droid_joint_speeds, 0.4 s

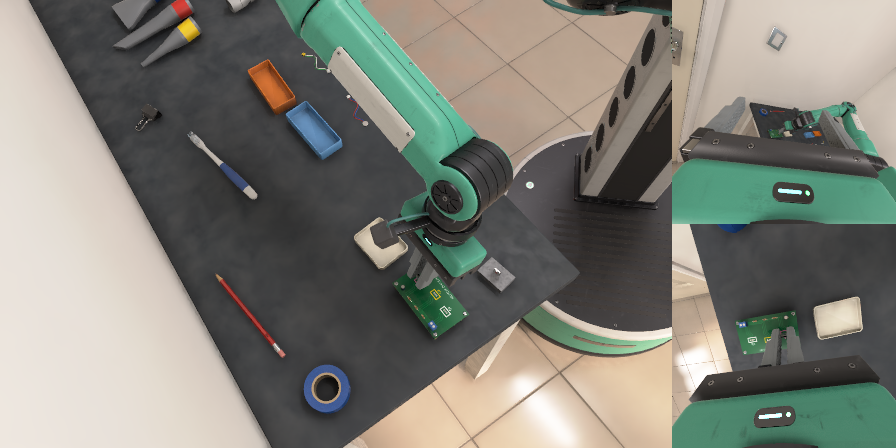R joints -26 101 11 136 -113 75 100, 414 -432 45, 22 -22 -95, -71 -71 0, 9. L joints 59 23 -24 119 -94 62 21, 524 8 414, 22 -97 -7, -89 -23 39, 110. Torso joints 535. Camera 669 -400 758, -40 -21 -89, -20 97 -14

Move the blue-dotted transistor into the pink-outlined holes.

[-0.05, 0.02, 0.00, 0.00, -0.03, -0.04, 0.03, 1.00, 0.00, 0.00, 0.00, 0.00, 0.00, 0.00, 0.00, 0.00, 0.000]
